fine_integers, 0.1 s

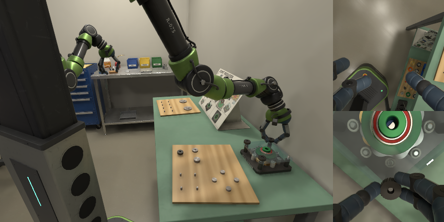R 444 -637 72, -2 1 -100, 14 99 1, 18, tips 0 -18 145, 12 16 146, -12 20 146. L 512 279 307, 18 3 -98, 66 -75 10, 57, tips 0 31 145, 12 -57 147, -12 -29 147. Base. Camera -345 -508 515, 82 40 -41, 42 -91 -3
44352,-63713,7227,-2133,-31177,-157,1815,0,-1756,14456,1151,1580,14625,-1151,1958,14600,51224,27928,30723,28907,11011,2733,5732,0,3101,14546,1152,-5743,14689,-1152,-2937,14692,0,0,0

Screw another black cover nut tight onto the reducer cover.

44334,-63729,7178,-2205,-31167,-152,2660,0,-2218,14471,1152,2053,14638,-1152,2368,14625,51259,27914,30710,28900,11010,2726,5729,0,3123,14546,1152,-5737,14695,-1152,-2988,14684,-6,1,2
